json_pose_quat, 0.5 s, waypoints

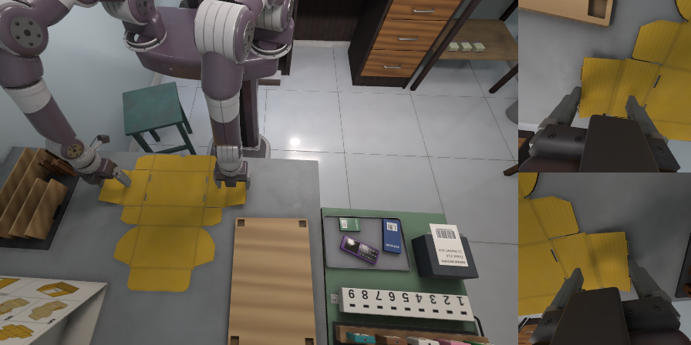R 434 -302 43, 1 3 -100, 6 -100 -3, 84. L 401 101 39, 1 -5 -100, 7 -100 5, 84. Base. Camera 730 231 799, -45 -6 -89, -10 99 -1
{"right": {"position": [0.434, -0.302, 0.043], "rotation": [0.015, -0.999, -0.032, -0.006], "gripper": 0.084}, "left": {"position": [0.401, 0.101, 0.039], "rotation": [0.023, 0.999, 0.035, 0.002], "gripper": 0.084}, "base": [0.000, 0.000, 0.000]}

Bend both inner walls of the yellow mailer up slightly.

{"right": {"position": [0.427, -0.268, 0.067], "rotation": [0.031, -0.999, -0.022, -0.002], "gripper": 0.080}, "left": {"position": [0.413, 0.080, 0.067], "rotation": [0.031, 0.999, 0.023, 0.004], "gripper": 0.080}, "base": [0.000, 0.000, 0.001]}
